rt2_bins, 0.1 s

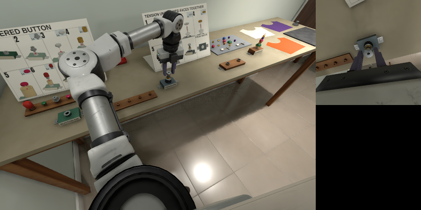R 768 -215 942, 0 0 -100, 10 -100 0, 33. Base. Camera 244 -20 1352, 62 -16 -77, -26 -97 0

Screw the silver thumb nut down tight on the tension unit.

0 128 128 127 128 128 168 179 128 128 128
